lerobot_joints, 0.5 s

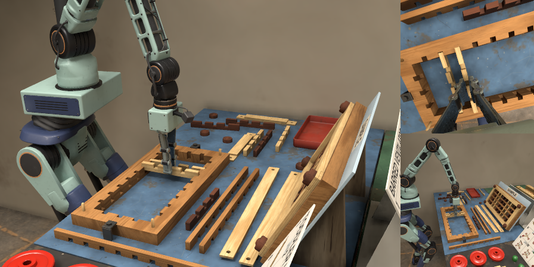R joints 25 36 2 124 -3 21 -13, 391 -150 47, 0 0 -100, -12 -99 0, 11. Torso joints 356. Base. Camera 871 -1296 658, -29 88 -38, 95 30 -3
{"j1.pos": 24.8, "j2.pos": 35.6, "j3.pos": 2.4, "j4.pos": 124.0, "j5.pos": -3.4, "j6.pos": 20.6, "j7.pos": -12.9, "grip.pos": 8, "t1.pos": 355.7, "forward.pos": 0.0, "left.pos": 0.0, "turn_left.pos": 0.0}

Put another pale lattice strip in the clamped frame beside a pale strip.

{"j1.pos": 24.5, "j2.pos": 37.7, "j3.pos": 2.2, "j4.pos": 123.6, "j5.pos": -3.6, "j6.pos": 18.8, "j7.pos": -12.8, "grip.pos": 0, "t1.pos": 355.7, "forward.pos": 0.0, "left.pos": 0.0, "turn_left.pos": 0.0}
